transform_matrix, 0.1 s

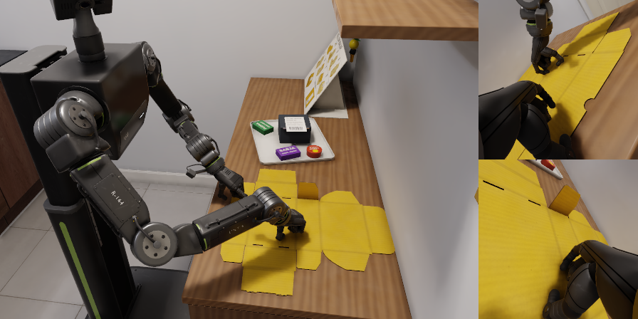R 551 -56 -2, 1 -1 -100, 69 72 0, 19, tips 12 17 89, 14 60 89, 5 37 57, -8 34 51, -18 34 46. L 376 41 21, 12 -5 -99, -92 37 -13, 28, tips 13 -11 90, 13 -68 91, 5 -36 62, -8 -34 56, -18 -33 50. Base. Camera 526 -858 801, -12 82 -56, 99 13 -2
right matrix: -0.725 0.689 0.014 0.551 0.689 0.725 -0.011 -0.056 -0.018 0.001 -1.000 -0.002; gripper: 0.019; thumb: 0.012 0.017 0.089; index: 0.014 0.060 0.089; middle: 0.005 0.037 0.057; ring: -0.008 0.034 0.051; little: -0.018 0.034 0.046
left matrix: -0.375 -0.919 0.119 0.376 -0.927 0.372 -0.047 0.041 -0.001 -0.128 -0.992 0.021; gripper: 0.028; thumb: 0.013 -0.011 0.090; index: 0.013 -0.068 0.091; middle: 0.005 -0.036 0.062; ring: -0.008 -0.034 0.056; little: -0.018 -0.033 0.050
base: 0.000 0.000 0.000

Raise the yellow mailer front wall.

right matrix: -0.725 0.688 0.011 0.551 0.688 0.725 -0.004 -0.055 -0.010 0.005 -1.000 -0.018; gripper: 0.023; thumb: 0.013 0.015 0.090; index: 0.014 0.064 0.091; middle: 0.005 0.037 0.060; ring: -0.008 0.034 0.053; little: -0.018 0.034 0.047
left matrix: -0.375 -0.920 0.115 0.378 -0.927 0.372 -0.047 0.040 0.001 -0.124 -0.992 0.019; gripper: 0.029; thumb: 0.012 -0.011 0.090; index: 0.013 -0.067 0.091
